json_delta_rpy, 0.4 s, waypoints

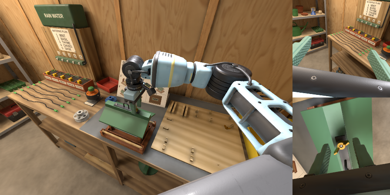R 495 -92 215, 0 0 -100, -77 63 0, 44. L 285 556 436, 98 19 -9, 17 -97 -17, 110. Base. Head -16 38. Camera 99 -24 592, 76 -22 -62, -28 -96 0

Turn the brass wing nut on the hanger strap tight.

{"right": {"position": {"x": -0.6, "y": 0.1, "z": 0.2}, "rotation": {"roll": 0.0, "pitch": 0.0, "yaw": -0.1}, "grip": 0.02}, "left": {"position": {"x": -0.5, "y": 0.8, "z": -0.7}}, "base": {"forward": 0.4, "left": 0.4, "turn_left": 0.0}}
